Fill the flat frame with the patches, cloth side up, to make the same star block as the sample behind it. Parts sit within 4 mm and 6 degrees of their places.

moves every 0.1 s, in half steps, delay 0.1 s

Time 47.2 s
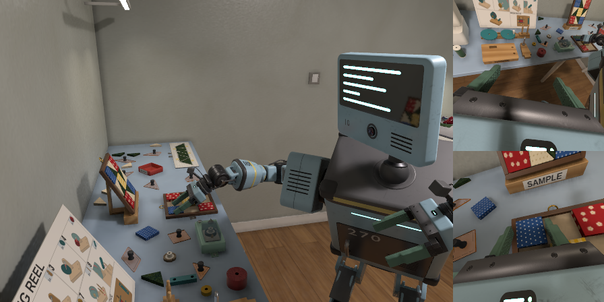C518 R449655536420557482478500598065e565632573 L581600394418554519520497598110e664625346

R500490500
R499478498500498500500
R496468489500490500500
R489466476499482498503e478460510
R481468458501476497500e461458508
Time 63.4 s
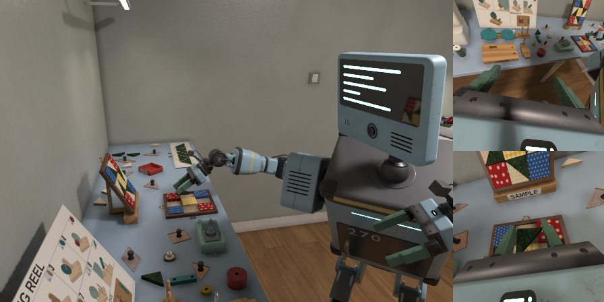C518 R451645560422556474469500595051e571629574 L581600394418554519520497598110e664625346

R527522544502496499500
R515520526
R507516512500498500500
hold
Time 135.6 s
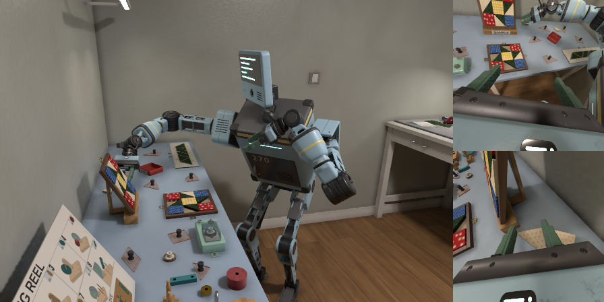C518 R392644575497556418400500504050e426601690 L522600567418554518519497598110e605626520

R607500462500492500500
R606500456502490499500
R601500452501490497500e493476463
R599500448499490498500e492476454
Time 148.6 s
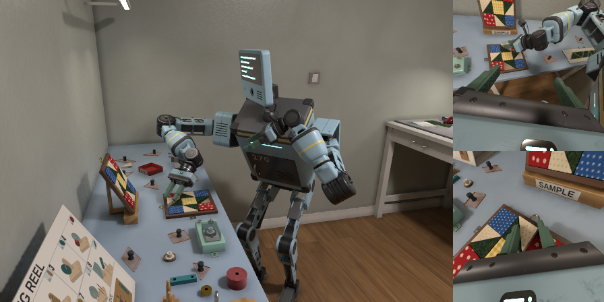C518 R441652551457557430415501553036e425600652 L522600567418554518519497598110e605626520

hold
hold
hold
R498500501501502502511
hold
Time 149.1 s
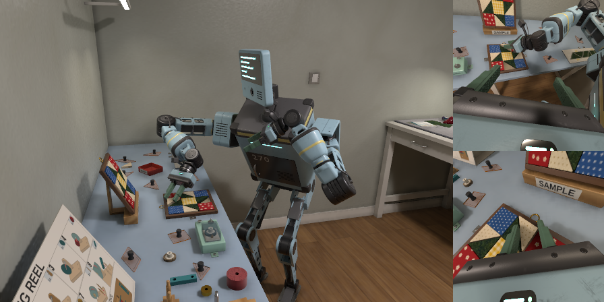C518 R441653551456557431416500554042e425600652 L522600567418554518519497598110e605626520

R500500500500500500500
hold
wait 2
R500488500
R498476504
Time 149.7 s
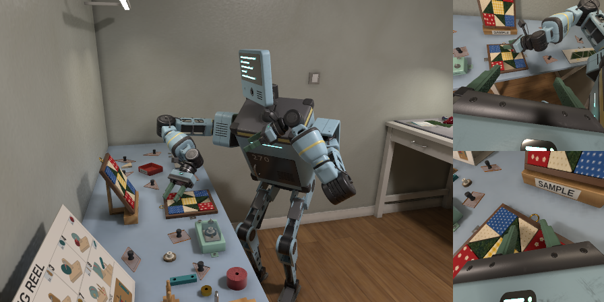C518 R441653551456557431416500554047e425600652 L522600567418555518519497598110e605626520

R488468519
R477466536500498500500
R464472558500496500500e491502590
R452482573500496500503e496516610
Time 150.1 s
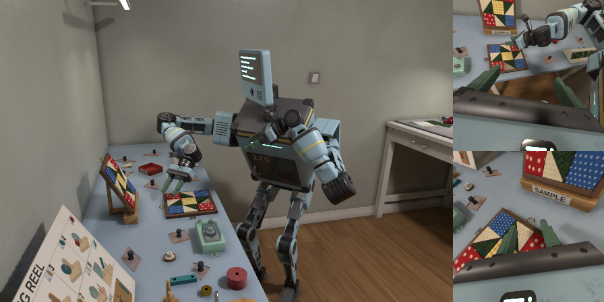C518 R437646557457557430415500553047e424598664 L522600567418554518519497598110e605626520

R445490582498496501500
R445494585
R446498586500498500500
R445498585499496498500
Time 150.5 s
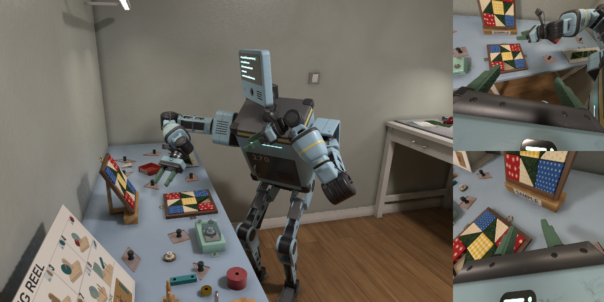C518 R425644575458557429414500551050e426603691 L522600567418554518519497598110e605626520

R445500585
R445500585500498500500
R445498585499496503503
R443500586e558532582
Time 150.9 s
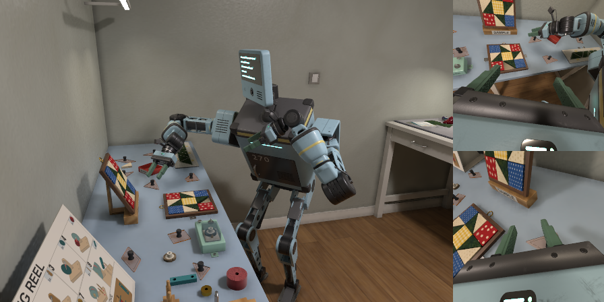C518 R413644594460557428413500549051e437612714 L522600567418554518519497598110e605626520

R443500586500498500500
R443500586500496500500
R442500584
R440500585501496502500
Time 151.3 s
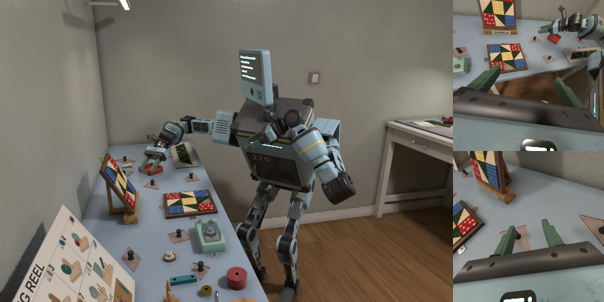C518 R401644613462556427411501546053e449617727 L522600567418554518519497598110e605626520

R443498586e539506533
R443500586
R443502586501496502500
R443500586
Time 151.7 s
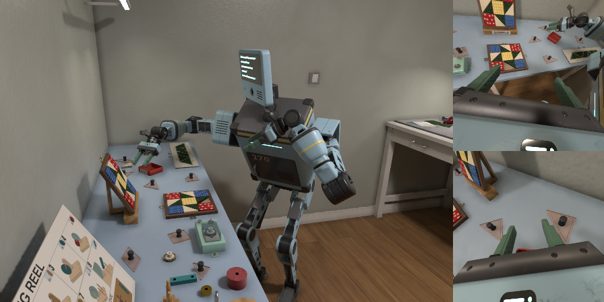C518 R388644632464557426410500544053e457620733 L522600567418554518519497598110e605626520

R443502586500496500500
R445506585
R447510581501498502500
R452516573501498502500
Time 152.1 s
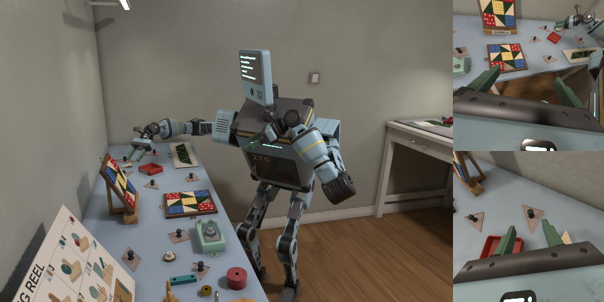C518 R376645651466556425409501542053e459624734 L522600567418554518519497598110e605626520

R461522557
R473524541502498499500
R483520523
R491516512
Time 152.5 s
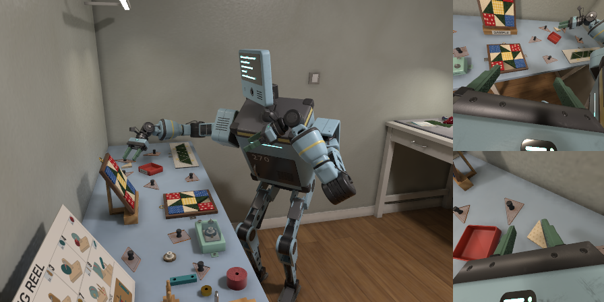C518 R369649663468557424408501540053e458626732 L522600567418554518519497598110e605626520

hold
hold
R500500500
hold
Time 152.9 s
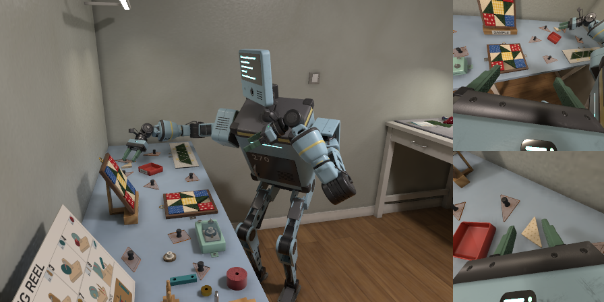C518 R368651663467557424408500540053e458627732 L522600567418554518519497598110e605626520

R500502500
R500504496500498500500
R501510493
R501516493
R501518495499498503500e501498502
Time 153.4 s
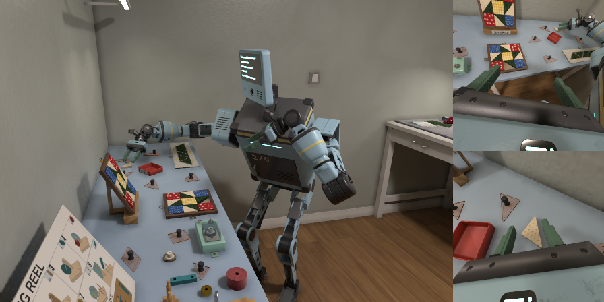C518 R368653662468557424408501539053e457627732 L522600567418555518519497598110e605626520

R501518497e498496501
R499518498500500500500e499504498
R499512498
R500506500
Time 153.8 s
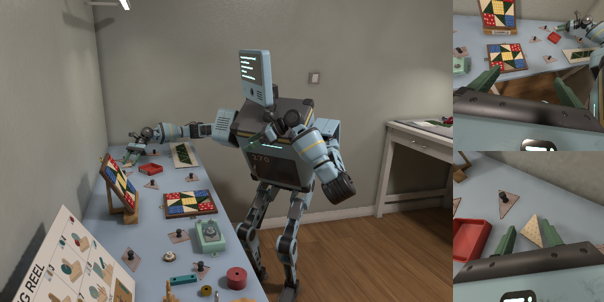C518 R368657662468556424408500538053e457627732 L522600567418555518519497598110e605626520

hold
R500500500500500500480
hold
hold
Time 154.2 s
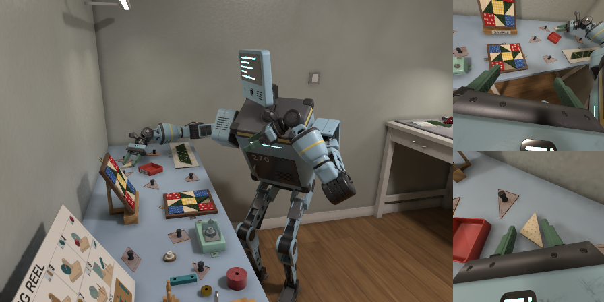C518 R368657662468557424408500538041e458627732 L522600567418554518519497598110e605626520

hold
hold
hold
R500490500
R502476499500500500495
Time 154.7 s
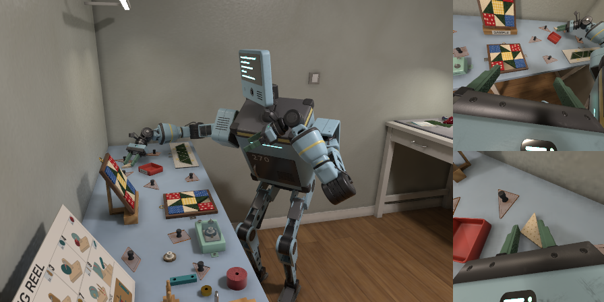C518 R368657662468557424408500538037e457627732 L522600567418555518519497598110e605626520

R506464490
R510454478500500500504
R520450459500502500500
R529452442
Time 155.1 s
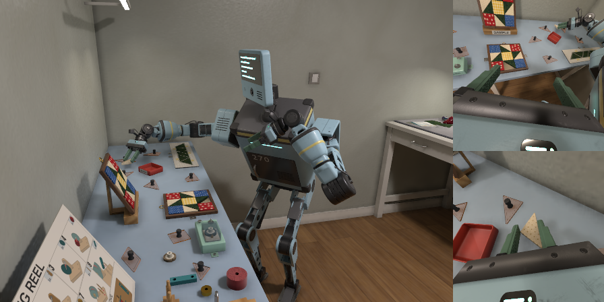C518 R370648658468557424408500539036e457624732 L522600567418555518519497598110e605626520

R533462433500502500500
R533472433
R529480442
R524488454499502498500
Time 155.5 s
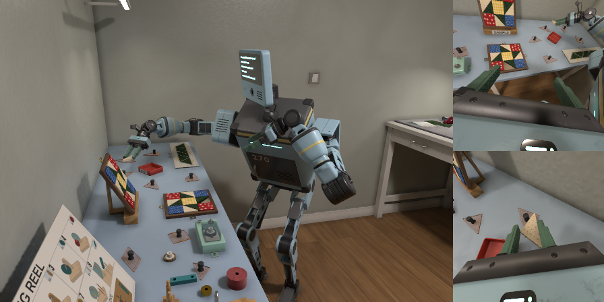C518 R377640644467557425408499540036e455621732 L522600567418555518519497598110e605626520

R514492469
R508496482
hold
R502500499
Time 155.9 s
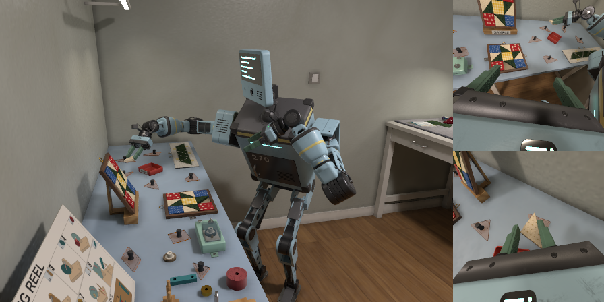C518 R379639638466557425409500541036e454620731 L522600567418555518519497598110e605626520

hold
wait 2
B497503500
B492509500
B485515500
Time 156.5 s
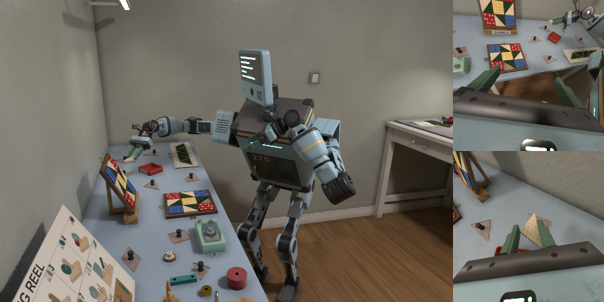C518 R380639638466557425409500541036e456620732 L523600567418555518519497598110e607626521

B480521499
B475525499
B471529499
B469532499
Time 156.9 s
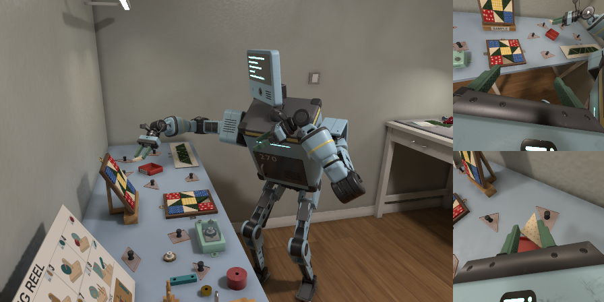C518 R394639642466557425409500541036e471620735 L536600570418555518520497598110e621626524

B467534499
B466535499
R500500500 B466535499
B467533499
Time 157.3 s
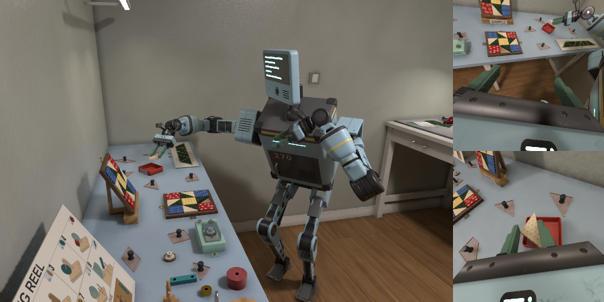C518 R414639647466557425409500542036e492620740 L556600575418554518520497598110e641626528

B470531499
B474527499
B478523500
B483518500
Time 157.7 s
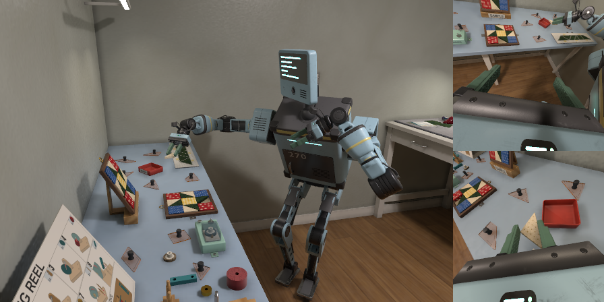C518 R432639651465557425409500542036e509620744 L574600579418554519520497598110e657626532

B488512500
B494506500
hold
hold
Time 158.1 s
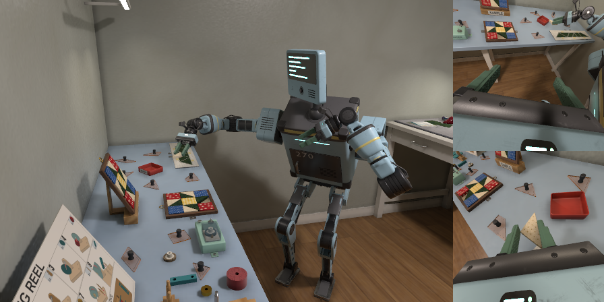C518 R438639653465557425409500542036e514620745 L580600581418554518520497598110e662626533

hold
hold
R502500496
R508500482
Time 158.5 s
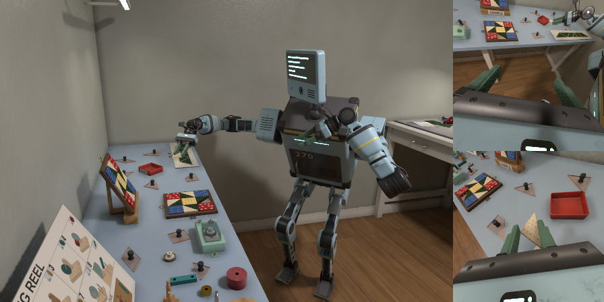C518 R438639653466557425409500542036e513620745 L580600581418554519520497598110e662626533

R517502465
R527502446500502500500
R536504429500504500500
R543504413
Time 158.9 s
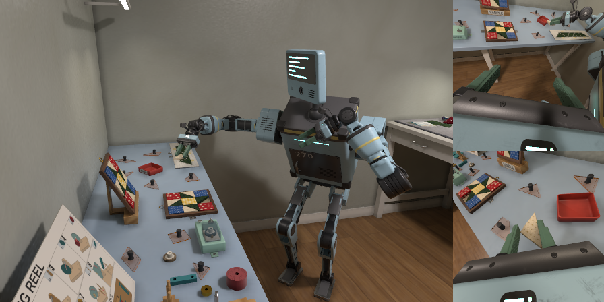C518 R442639643465557426410500543036e510617742 L580600581418555519520497598110e662626533

R547504404499502498500
R548504402499504498500
R549506401500504500500
R548506402500504500500
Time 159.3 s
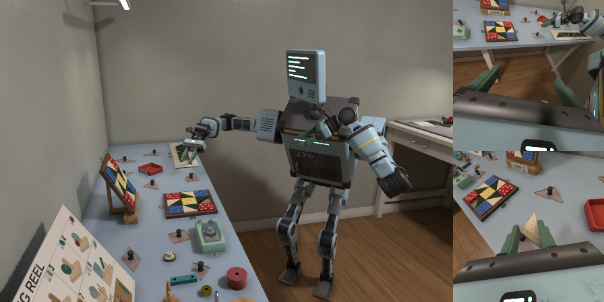C518 R452640622463557427411500545036e500613733 L580600581418555518520497598110e662626533

R548508402
R548510402500504500500
R548510402500504500500
R546512403499504498500
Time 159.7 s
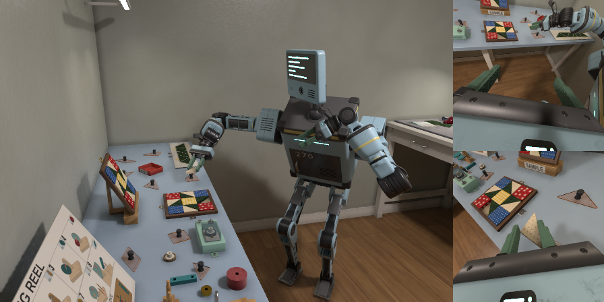C518 R463642600460557428412499548036e489606714 L580600581418555518520497598110e662626533

R546514403501504497500e462478393 Le500502500
R546514403502504499500
R547518404500504500500
R544518408498504501500
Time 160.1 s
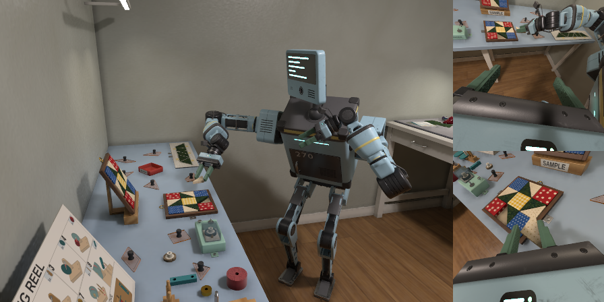C518 R473645579459557429414500550036e482602690 L580600581418555518520497598110e662626533

R539520418500504500500
R530518432
R524518449500502500500
R516514468
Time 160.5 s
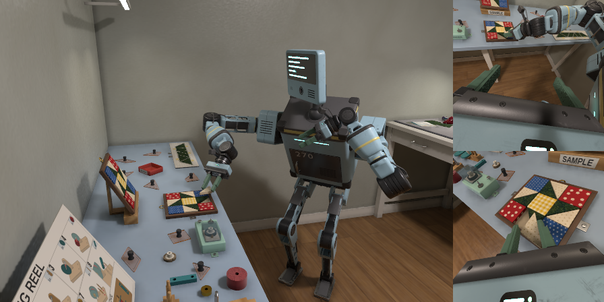C518 R481649562457557430415500552036e482601671 L580600580418555518520497598110e662626533

R510510481
hold
hold
hold
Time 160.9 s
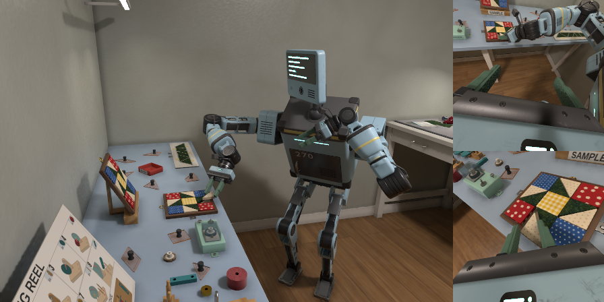C518 R483651558456556430415500553036e483602668 L580600581418555519520497598110e662626533

hold
R492500491500502500500
R485500481e503504485
R483500478e503506485
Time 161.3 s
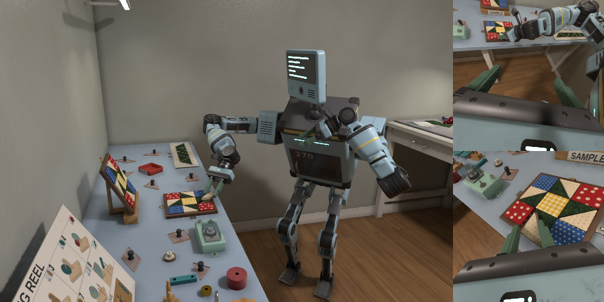C518 R481651556456557430416500554036e483602666 L580600581418555519520497598110e662626533

R485500478
R489502485500502500500
R493502492
R498504497
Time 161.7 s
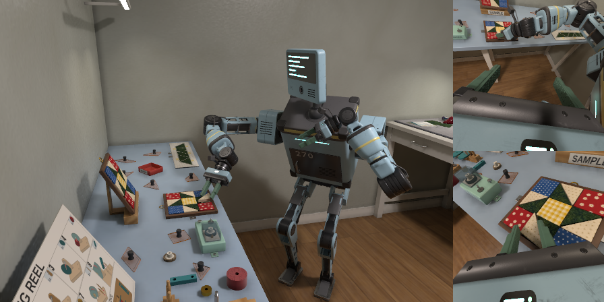C518 R479651553455557431416500554036e484602664 L580600581418555519520497598110e662626533

R500506500
R500506500
R500506500
R500506500
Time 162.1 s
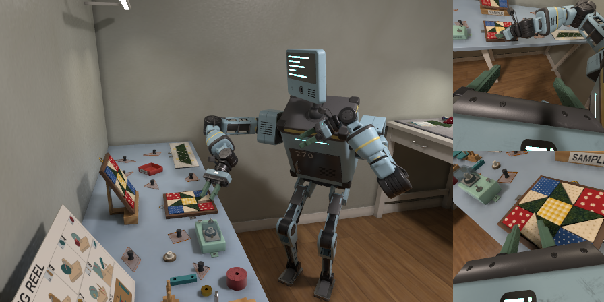C518 R479652553455557431416500554036e484603663 L580600581418555519520497598110e662626533

hold
hold
hold
R500500500500500500511
hold
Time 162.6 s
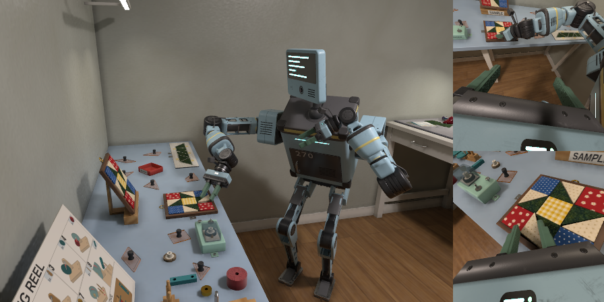C518 R479653553455557431416500554038e484603663 L580600581418554519520497598110e662626533

hold
hold
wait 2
R501488502
R501474502500498500507
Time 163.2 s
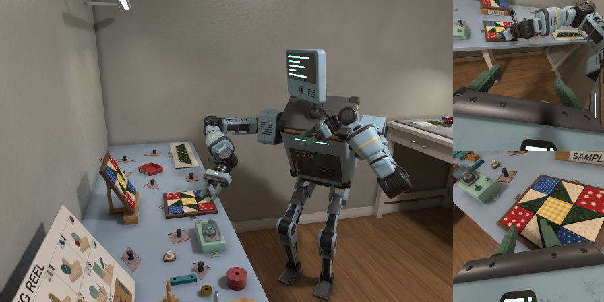C518 R479652553455557431416500554047e484603663 L580600581418555519520497598110e662626533

R503458505500494500500
R506444510500490500519
R512432525500486500500
R522426543500482500521
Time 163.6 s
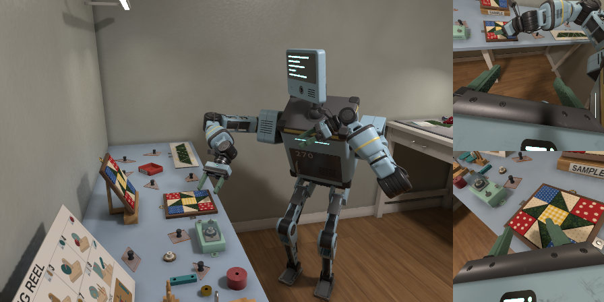C518 R480640556460557428412500548073e483597669 L580600580418554519520497598110e662626533

R531430558500480500500e496486578
R535440570500480500500e500492585
R537454573500480500500e504496588
R537464569500482500500e506504579
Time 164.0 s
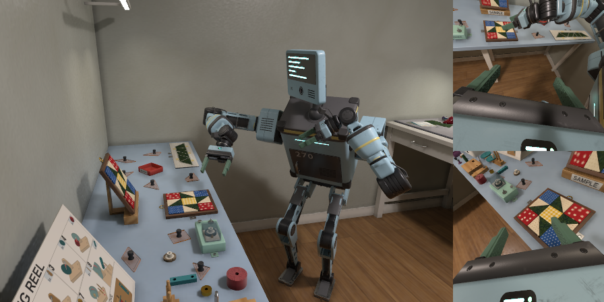C518 R487627570471556423406500534090e483594687 L580600581418554519520497598110e662626533

R531476558500486500500e507510565
R524484546500490500500
R516492532500492500500
R508496518
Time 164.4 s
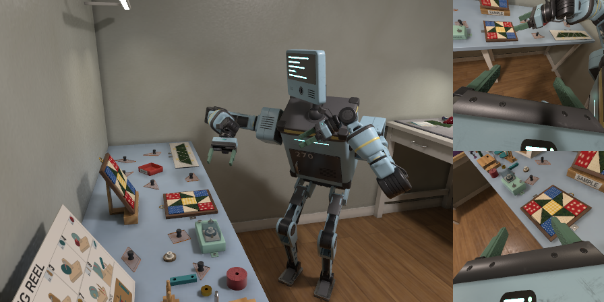C518 R493623581478556420404500526090e484596699 L580600581418554519520497598110e662626533

R502498508
hold
R500500500
hold
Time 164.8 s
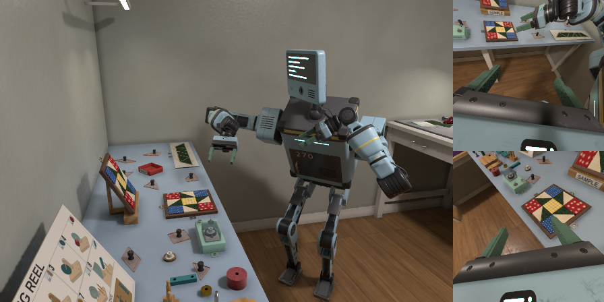C518 R493623582479556420403500526090e485597700 L580600581418555519520497598110e662626533

hold
hold
hold
hold
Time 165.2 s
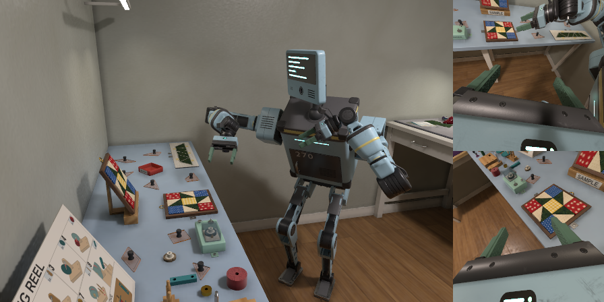C518 R493623582479556420403500526090e485597700 L580600581418554519520497598110e662626533

hold
hold
hold
hold
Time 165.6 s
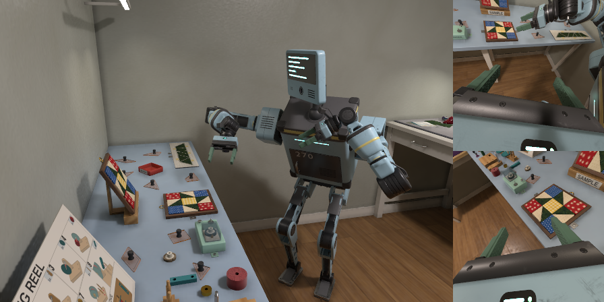C518 R493623582479556420403500526090e485597700 L580600581418554519520497598110e662626533

done
